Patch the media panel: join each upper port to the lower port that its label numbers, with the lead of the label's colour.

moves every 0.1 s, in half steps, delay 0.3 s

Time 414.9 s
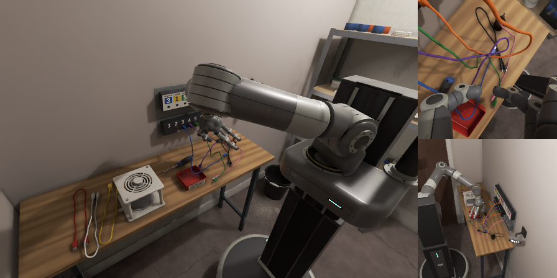C533 R517643465524595521591485461020t500477658i530625657m500520660r470625657e505535360

R462562494499510497500
R464546499
R477526500
hold
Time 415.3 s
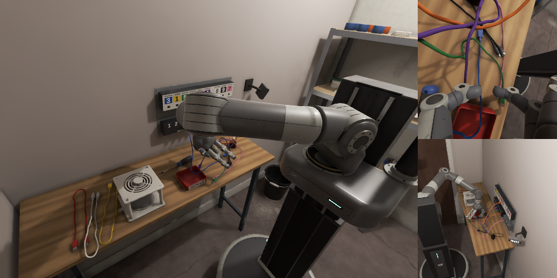C533 R514662458538592512575477439020t500477658i530625657m500520660r470625657e502552363

hold
R500498500
hold
hold
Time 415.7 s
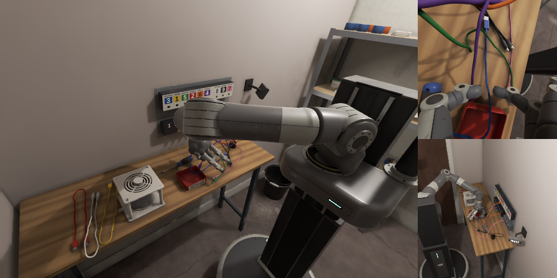C533 R510667458538592511575477438020t500477658i530625657m500520660r470625657e501556365

R485506499499498502500
R469514497497496503500
R462520494495494502500
R463522495494494504500
R478522501
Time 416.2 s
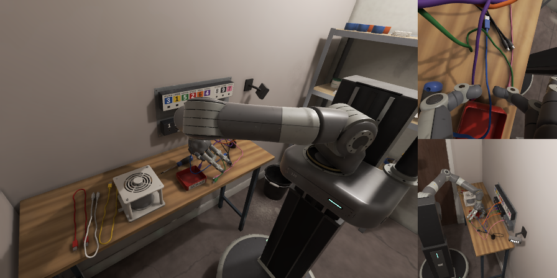C533 R509667458537592512576477439020t500477658i530625657m500520660r470625657e501556365

R495522507
R505522508
R507518509
R504510506
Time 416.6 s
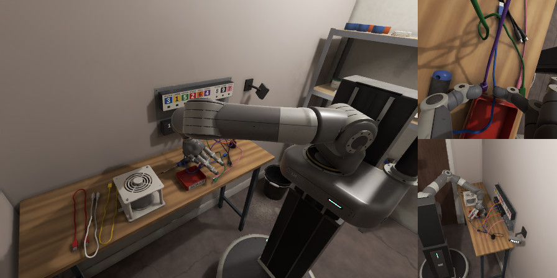C533 R501672457535593510578477442020t500477658i530625657m500520660r470625657e501558368

Rt500501500
hold
hold
Rt500505500m500495500
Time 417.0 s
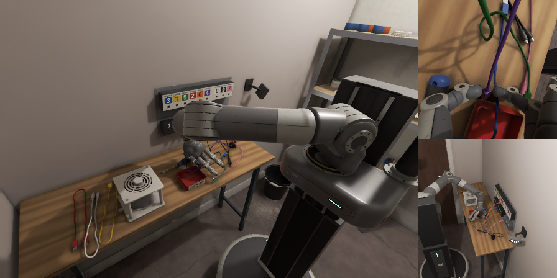C533 R502676459535593509578477442020t500477658i530625657m500520660r470625657e501561371

hold
Rm500495500
Rt500503498m500493497r500499501
Rt500511493i500496503m500481489r500496503
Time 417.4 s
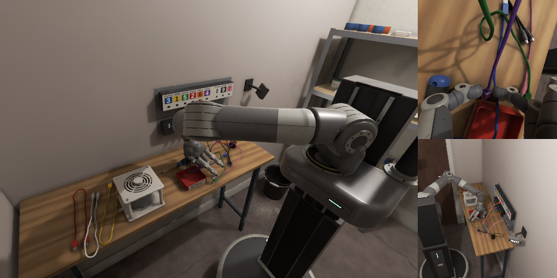C533 R502676459535593510578477442016t500480658i530625657m500519660r470625657e501561370

Rt500519488i500493506m500471480r500492506
Rt500520487i500492507m500471480r500492506
Rt500519488i500492506r500492506
Ri500492506r500492506
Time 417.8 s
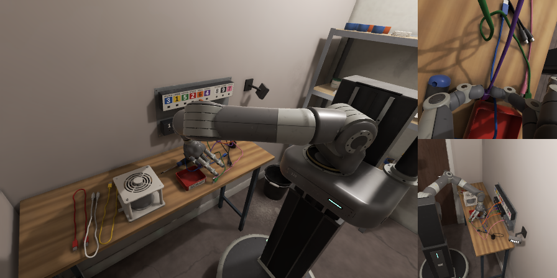C533 R502676459535593510578477442007t500482657i530622659m500513658r470622659e501561370

Rt500519489i500492506m500471480r500492505
Ri500492505r500492505
R502498501i500493505m500470479r500492505
R513484499t500519488i500497502r500492505
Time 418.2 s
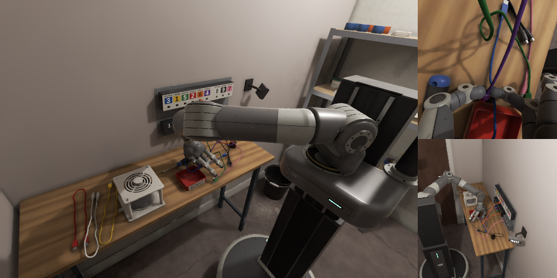C533 R502676459535593510578477442006t500484656i530613667m500514659r470612667e501561370

R525468496i500497502r500492505
R525450494499504504500i500501499r500492504
R520438492499512508500
R497428486501526515500
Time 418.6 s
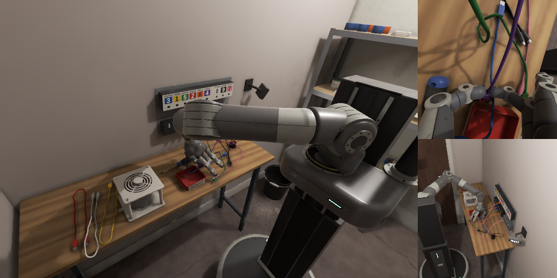C533 R504673459535593510578477442006t500485657i530607671m500514659r470603672e501560370

R470422478501538520500m500469479r500497501
R464418470500544523500
R471416462499544525500e522416480
R480416456497544525500
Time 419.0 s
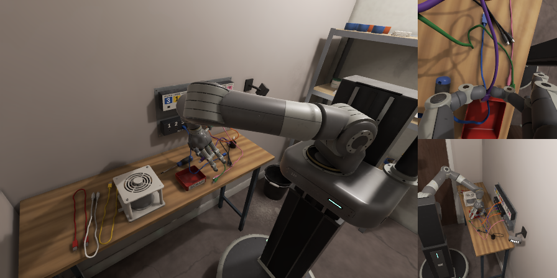C533 R505659456527596506571484431006t500485657i530603673m500514659r470596676e502547367

R486416450498542523500
R493416450498540523500
R496414454500542523500
R504412465500542523500
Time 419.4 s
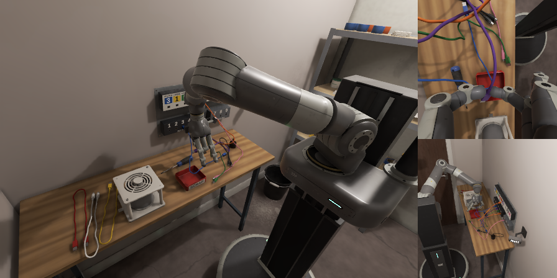C533 R499640447509600500546496411006t500485657i530603673m500514659r470594676e507528363

R514410480498540523500e559424468
R525410501499536521500
R534412517498534518500
R540416530498532518500
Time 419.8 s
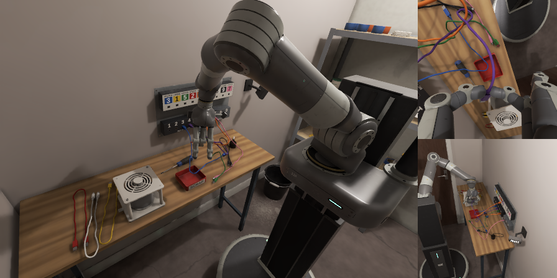C533 R499621438490599500515502401006t500485657i530603673m500514659r470594676e519508353

R544422537498528518500
R545428546498526516500
R544434555498526516500e529468526
R542448566499526515500
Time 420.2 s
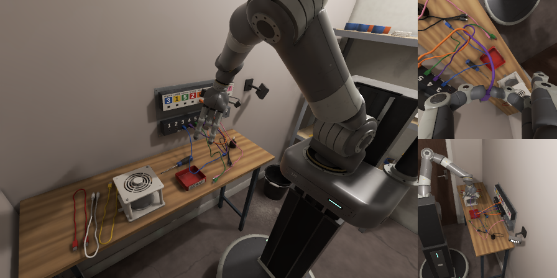C533 R506602443475597504489501401006t500485657i530603673m500514659r470594676e532493351

R539462578500524513500
R536480588500520513500
R532494593500518513500
R527502593498516510500
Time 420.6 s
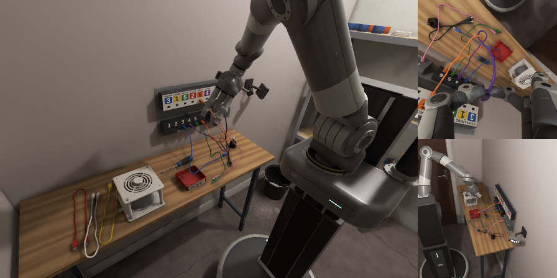C533 R516588456464593509469497405006t500485657i530603673m500514659r470594676e539485358

R523508594499514508500
R519518592501514509500e485524588
R514530590501514509500
R497548578501512509500
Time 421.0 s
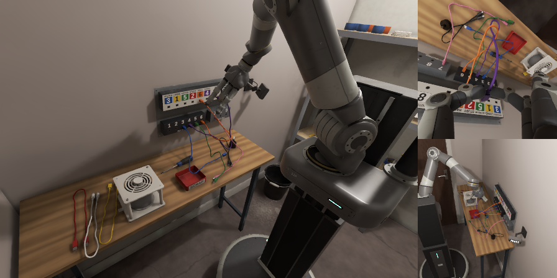C533 R522587477457590513457492410006t500485657i530603673m500514659r470594676e540483376

R483564562501510509500
R477564551502508507500
R471554545501506503500
R472542536502504501500
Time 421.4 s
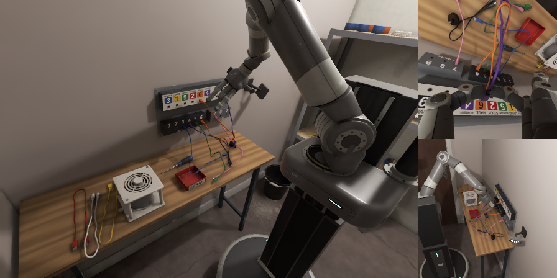C533 R523595495453587516450489414006t500485657i530603673m500514659r470594676e536490396

R474528529
R483514517
hold
hold
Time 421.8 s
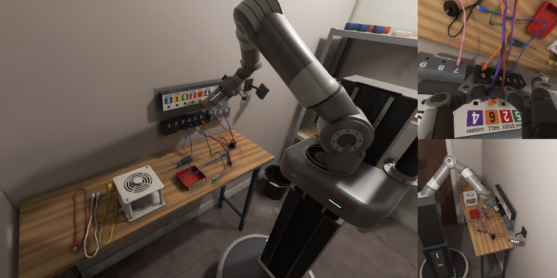C533 R518606505452586518447488416006t500485657i530603673m500514659r470594676e532499407

hold
hold
hold
Ri500508495m500469478r500512494
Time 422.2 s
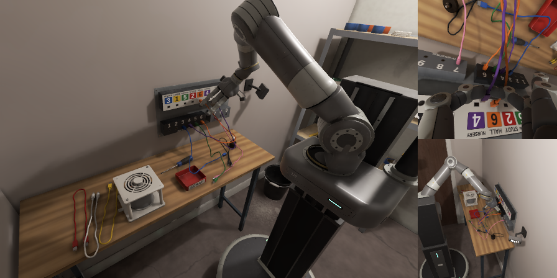C533 R516607507452585519447488416006t500485657i530603673m500514659r470594676e531501409

Rr500519489
Rr500519489
Ri500508494r500518487
Ri500508494r500514490
Rr500511492
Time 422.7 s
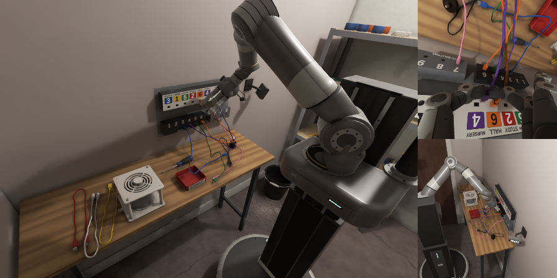C533 R516607507452585519447488416006t500485657i530607671m500514659r470603672e531501409

Ri500507494r500507494
Ri500507494
hold
hold
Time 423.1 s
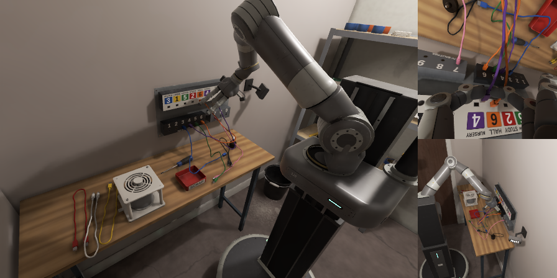C533 R516607507452585519447488416006t500485657i530615666m500514659r470624658e531501409

R495500509490500503500
R488500515480500508500
R488502521477500511500
R488502521479500509500
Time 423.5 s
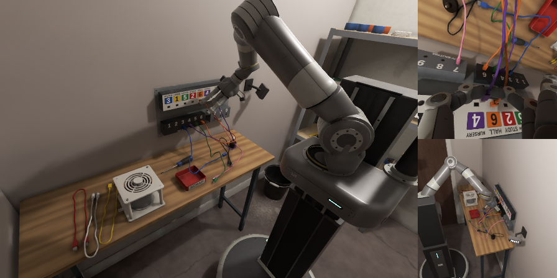C533 R516607507451585518447487416006t500485657i530618663m500514659r470623658e531501409

R487498519485500507500
R485498518490500505500
R487500517495500502500
R487500517
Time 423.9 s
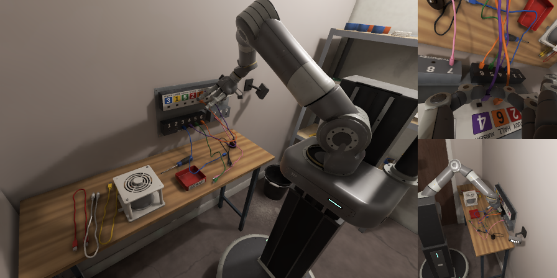C533 R513608511446584505448471420006t500485657i530618663m500514659r470623659e536504420

R489498513
R491498512
hold
hold
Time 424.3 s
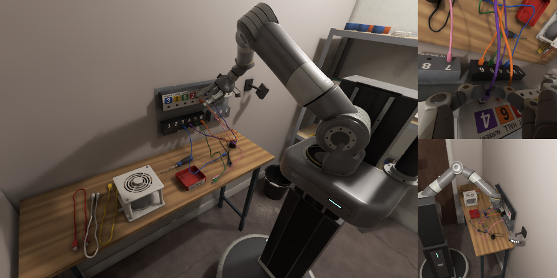C533 R510607514445583501448467421006t500485657i530618663m500514659r470623659e537507425

hold
hold
R493502508
R490504511
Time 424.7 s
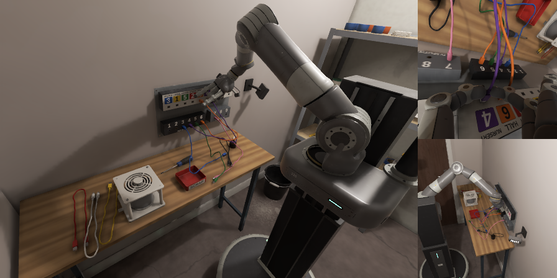C533 R510607515445583502448467421006t500485657i530618663m500514659r470623659e538507426

R489504513
R486504514
R484504515
R483504517
hold
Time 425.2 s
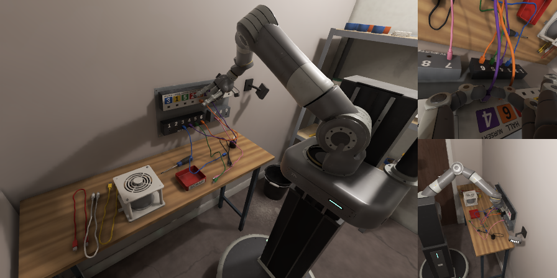C533 R509608516445583502448467421006t500486656i530618663m500514659r470623659e537508426

R487504512
Ri500507494r500504496
hold
Ri500507494
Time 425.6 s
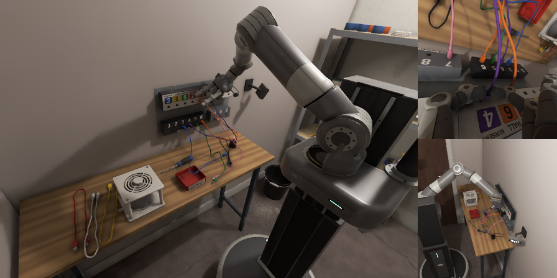C533 R508608517445583502449467421006t500486656i530618663m500515659r470623659e537509427

Ri500504496
Rt500499500i500501499m500487493r500503497
R493502506t500491503m500506501
R497500501t500490503i500502498m500507501
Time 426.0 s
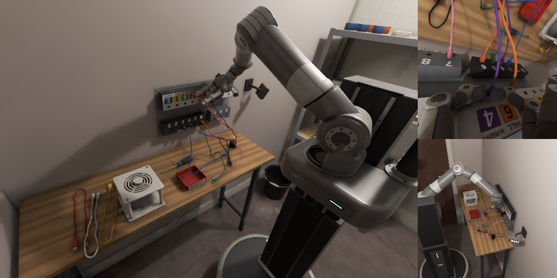C533 R508608517445583502448468421006t500486656i530624658m500515659r470623658e537509427

R497500501t500490503i500502498m500507501
Rt500496501e494506498
R498500499503504497500t500500501m500499500
R494502504507508494500t500502500
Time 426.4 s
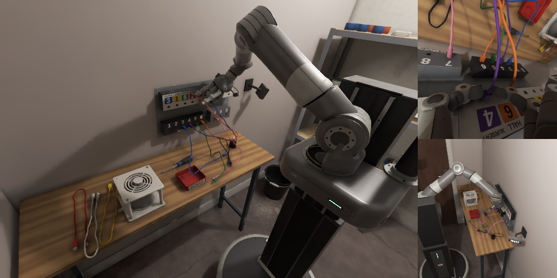C533 R508608517444583502448467421018t500479658i530623658m500520660r470623658e537508427

R496500500507508492500
R499496497509508493500t500502499
R502496494509508493500m500499500
R505496493508508490500t500501500
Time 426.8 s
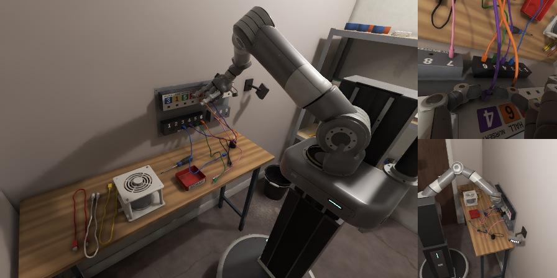C533 R508608518447585507444471422019t500477658i530623659m500520660r470623658e535509424

R505496493508508490500
R504498495507508492500
R504498495507508492500
R505498493508508490500
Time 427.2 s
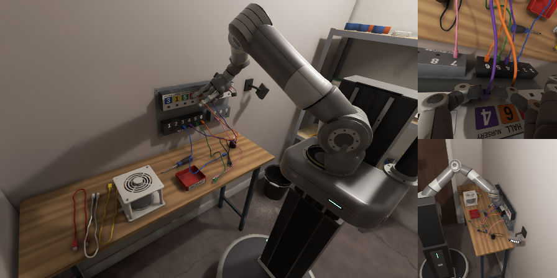C533 R508607517453587515438480424017t500479658i530623659m500519660r470623658e531508417

R505496493508508490500
R503496492508508490500
R501498496507508492500
R501502496507506494500
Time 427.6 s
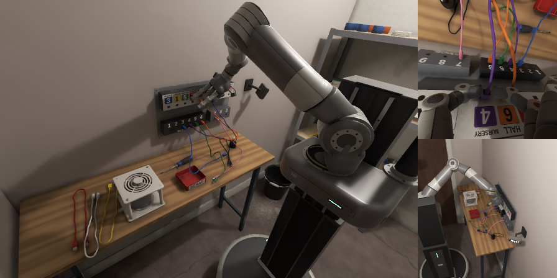C533 R509607516460589523432488427017t500479658i530623659m500519660r470623658e527507410

R501502496503504497500
R501500498501502498500
hold
hold
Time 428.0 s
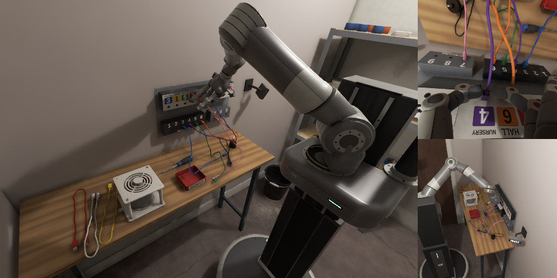C533 R510607515466589529428495430017t500479658i530623659m500519660r470623658e523508404

Rt500504500i500502498m500496500r500502498
Rm500495500
Rt500504500
Rt500501500m500499500r500502498
Rt500504497i500501499m500493496r500501499
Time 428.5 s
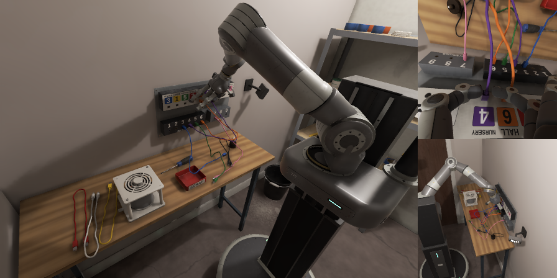C533 R510606515467590529428496431016t500479658i530623659m500519660r470623659e523508403

Rt500502500i500502498m500498500r500502498
Rt500504498i500501499m500493497r500502498
Rt500509495i500498501m500486492r500499501
Rt500501499i500503497m500498499r500503497
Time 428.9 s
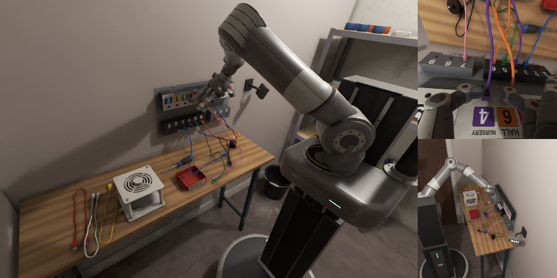C533 R510607515467590529428496431008t500483658i530622659m500514659r470622660e523508403

Rt500504498i500499501m500495498r500499501
Rt500503499i500497502r500495504
Ri500494505m500496499r500492506
Ri500493505m500497499r500492506
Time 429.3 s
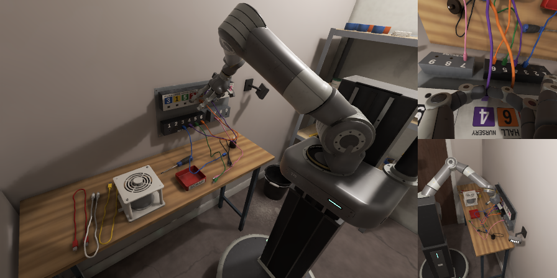C533 R510607515467590529428496431001t500485657i530618663m500510658r470620661e523508403

Rt500502499i500508493r500509492
Ri500511491r500512490
Ri500513489r500512490
hold
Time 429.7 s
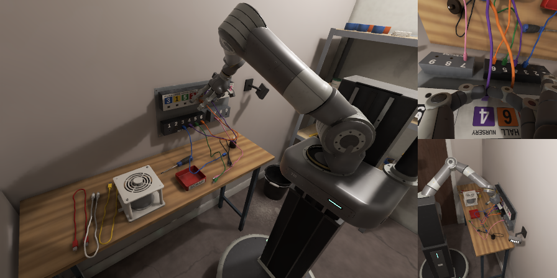C533 R510606515467590529428496431001t500485657i530613667m500510659r470613666e523508403

Rr500502498
hold
Ri500503497
hold
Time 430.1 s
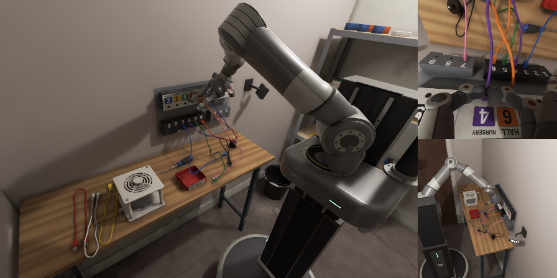C533 R510606515467590529428496431001t500485657i530624657m500510659r470626656e523508403

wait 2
R496500505499500502500
R492502510496500505500
R489502513r500504496
R486502516
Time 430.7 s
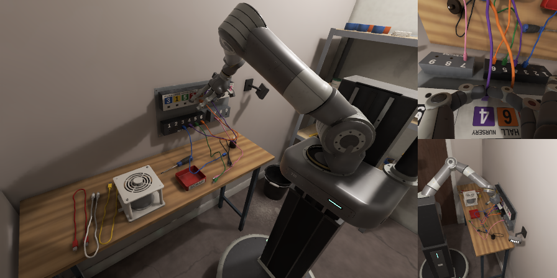C533 R510606515467590529428496431001t500485657i530624658m500510659r470623658e523508403

R482504519
R478504524
R476504523
R477502521
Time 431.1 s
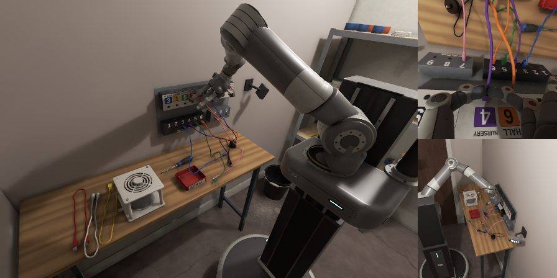C533 R510607515465590528428493431002t500486656i530624658m500511658r470624658e524508406

R484500513
R489496507
R492496505
hold
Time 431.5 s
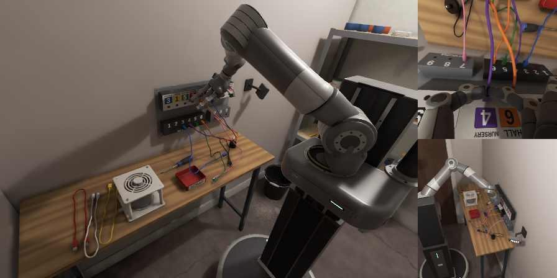C533 R510607516465590528427493432002t500486655i530624658m500511658r470624658e524509406

hold
hold
R495498502t500491502i500502498m500511502r500502498
R498496499t500490502m500513502
Rt500489501m500513502
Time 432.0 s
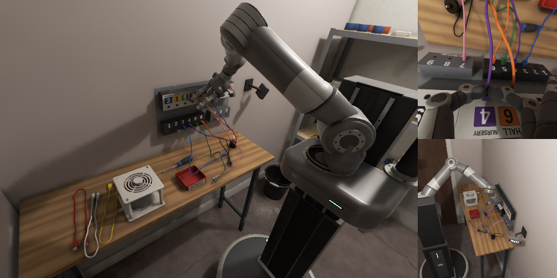C533 R510607515465589528428493431002t500485657i530624658m500510658r470624658e524508405

R502496501t500491501i500502498m500504500
R504486500t500497500m500499500
R508474495t500501500
R516466485t500503500i500502498
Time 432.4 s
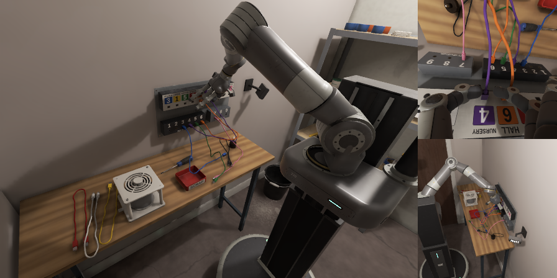C533 R509606515465589528428493431022t500477658i530624658m500522660r470624658e524507405

R525464473
R530464464
R532464461e513468464
R530470464e512474468
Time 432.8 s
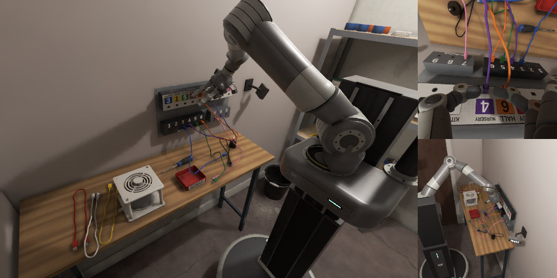C533 R512600513465589528428493431021t500476658i530623658m500521660r470624658e526504402

R526476471e512478474
R514486484
hold
hold
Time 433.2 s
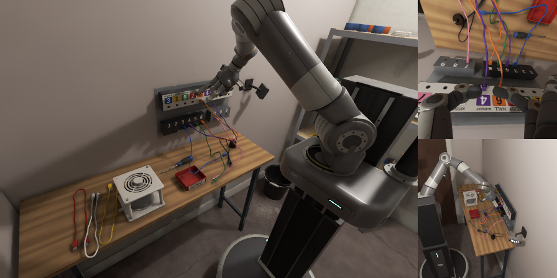C533 R519593505465589528428493431020t500477658i530623659m500520660r470624658e529497395

hold
R520508482498492489500t500503500i500502498m500497500r500501499
R542518462498484478500t500503498i500500499m500493497r500499500
R561528446497476467500t500502500i500502498m500498500r500501499
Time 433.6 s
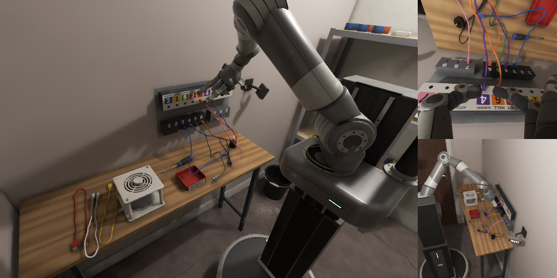C533 R520592504465589528428493431020t500477658i530623659m500520660r470624658e530495393

R575536434498470459500t500504498i500501499m500493497r500501499
R583540431500466455500t500509496i500499500m500486493r500499500
R584544433500462453500t500500501i500505496m500502501r500505496e457544450
R578548444498458454500i500505496r500505496e454554457
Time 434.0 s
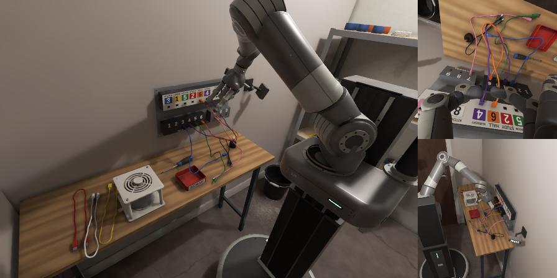C533 R531597494479595523438505421013t500480657i530620661m500516659r470620661e528496389

R571552458497454456500i500505496r500505496e459554472
R558554481493450461500i500504496r500504496e467550498
R545552500486448467500e474546524
R536548511484446473500
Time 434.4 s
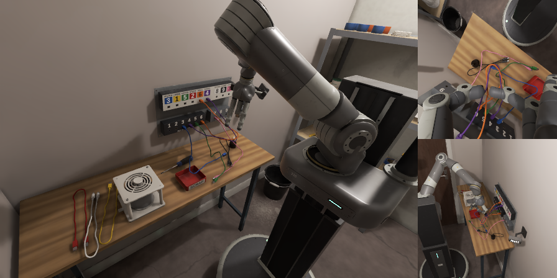C533 R549607481505598520470521407010t500482657i530622659m500515659r470622659e519504379

R531542516484446475500i500504496r500504496
R529534513482446479500i500503497r500503497
R529526515482444480500
R527520519481444482500
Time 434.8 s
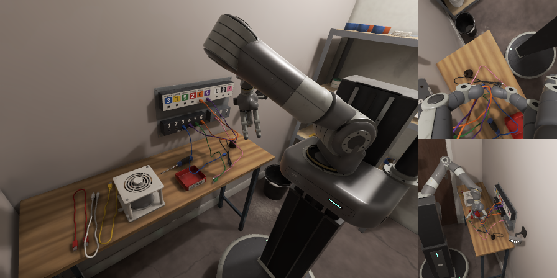C533 R559618481521597516514513402014t500480658i530621660m500518660r470621660e514514382

R524516522482444485500i500503497r500503497
R519514524483442489500
R516514527482442491500i500503497r500503497
R505526544484440496500i500503497r500503497
